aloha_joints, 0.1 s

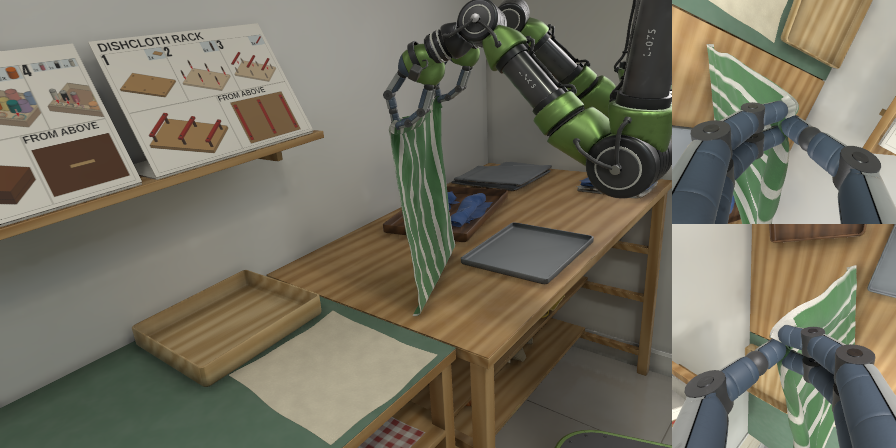R joints -12 -2 140 -14 -71 -170, 525 -170 444, 47 -2 -88, -88 4 -47, 0, tips 0 -7 145, 12 4 146, -12 4 146. L joints -20 0 138 -22 -73 -164, 526 129 444, 47 2 -88, 88 5 47, 0, tips 0 7 145, 12 -6 146, -12 -5 147. Torso joints 814. Base. Camera 140 1135 635, 46 -82 -35, -89 -45 -12
[-0.346, -0.006, 2.408, -0.387, -1.267, -2.858, 0.00, 0.000, 0.007, 0.145, 0.012, -0.006, 0.146, -0.012, -0.005, 0.147, -0.206, -0.038, 2.443, -0.245, -1.234, -2.959, 0.00, 0.000, -0.007, 0.145, 0.012, 0.004, 0.146, -0.012, 0.004, 0.146, 0.814, 0.000, 0.000, 0.000]

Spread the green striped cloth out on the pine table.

[-0.374, -0.006, 2.496, -0.398, -1.382, -2.879, 0.00, 0.000, -0.015, 0.133, 0.012, 0.011, 0.138, -0.012, 0.012, 0.138, -0.223, -0.040, 2.532, -0.250, -1.347, -2.971, 0.00, 0.000, 0.013, 0.133, 0.012, -0.012, 0.138, -0.012, -0.012, 0.138, 0.814, 0.000, 0.000, 0.000]
